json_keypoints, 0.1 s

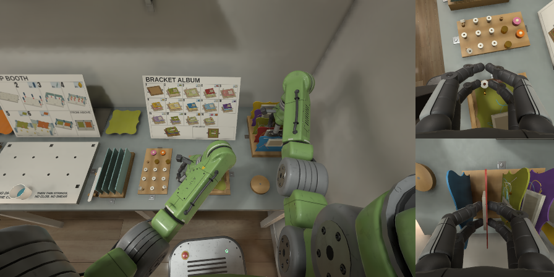R 546 -335 135, 0 0 -100, 100 -9 0, 3, tips 18 -9 146, 18 10 146, -18 10 146, -18 -9 146. L 401 63 85, 16 52 -84, 96 -29 0, 0, tips 18 8 145, 18 -8 144, -18 -14 146, -18 14 146. Base. Head -5 57. Camera 103 -7 795, 54 -5 -84, -9 -100 0
{"right": {"points": [545.0, -334.8, 255.2, 534.0, -334.0, 135.1, 557.0, -336.2, 135.2], "thumb": [18.4, -8.8, 145.8], "index": [18.4, 10.3, 145.7], "middle": [-18.4, 10.4, 146.3], "ring": [-18.4, -8.5, 146.0]}, "left": {"points": [381.4, 0.3, 185.4, 410.5, 60.1, 85.0, 391.2, 66.0, 85.0], "thumb": [18.4, 7.9, 144.7], "index": [18.4, -8.3, 144.3], "middle": [-18.4, -13.7, 145.8], "ring": [-18.4, 13.8, 145.8]}, "base": [0.0, 0.0, 0.000], "head": [-0.088, 0.994]}

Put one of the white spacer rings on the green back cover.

{"right": {"points": [544.6, -334.8, 255.5, 535.1, -334.1, 135.5, 555.0, -335.9, 135.6], "thumb": [18.4, 0.0, 141.6], "index": [18.4, -5.3, 138.6], "middle": [-18.4, -6.3, 139.1], "ring": [-18.4, 6.0, 138.7]}, "left": {"points": [381.5, 0.2, 185.5, 410.4, 60.0, 85.0, 391.3, 65.9, 85.0], "thumb": [18.4, 5.9, 143.7], "index": [18.4, -5.3, 143.3], "middle": [-18.4, -5.7, 142.8], "ring": [-18.4, 5.8, 142.7]}, "base": [-0.1, -0.1, 0.000]}
